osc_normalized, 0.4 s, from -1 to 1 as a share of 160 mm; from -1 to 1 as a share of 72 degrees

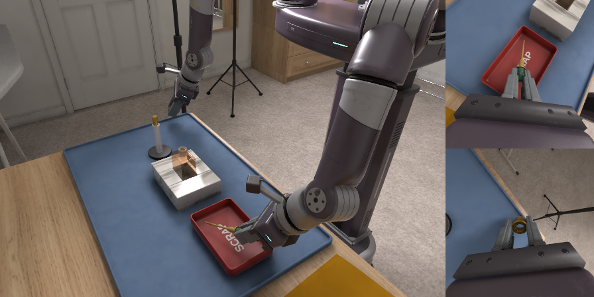R 422 -337 809, 27 -43 -86, -47 -84 27, 29. L 526 219 802, 26 -60 -76, -91 -41 1, 13. Base. Camera 800 572 1323, -44 -69 -57, -84 54 -1

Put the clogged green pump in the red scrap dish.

[0.000, 0.000, 0.000, 0.000, 0.000, 0.000, 1.00, -0.005, 0.003, -0.097, -0.004, 0.004, 0.000, 1.00, 0.000, 0.000, 0.000]
